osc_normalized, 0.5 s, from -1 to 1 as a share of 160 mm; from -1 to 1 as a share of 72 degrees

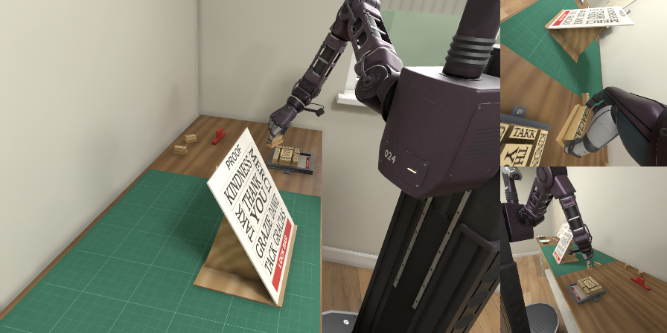R 172 -490 921, 20 -29 -94, 84 55 1, 41, tips 13 2 105, 12 75 105, 6 37 55, -9 34 50, -18 34 45. Base. Camera 610 432 1363, -31 -82 -48, -94 32 7

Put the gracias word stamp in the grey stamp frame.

[-0.668, -0.138, -0.131, -0.004, 0.000, 0.284, 0.35, 0.000, 0.000, 0.000, 0.000, 0.000, 0.000, 0.000, 0.000, 0.000, 0.000, 0.000, 0.000, 0.000, 0.000, 0.000, 0.000, 0.000, 0.000]
